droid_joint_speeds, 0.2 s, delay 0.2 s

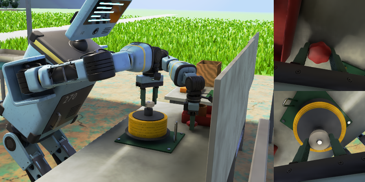R joints 138 9 -92 91 -74 91 -63, 468 24 966, 0 -1 -100, -57 -82 1, 48. L joints 128 30 -108 74 99 -77 57, 620 215 822, 0 0 -100, 25 -97 0, 48. Torso joints 340. Base. Camera 945 -1221 1361, -38 89 -25, 92 40 3

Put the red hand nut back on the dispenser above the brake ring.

[-0.03, 0.01, -0.02, 0.04, -0.03, -0.03, 0.03, 0.45, 0.01, 0.01, 0.00, 0.03, -0.01, 0.00, 0.02, 0.65, 0.000, 0.000, 0.000, 0.00]
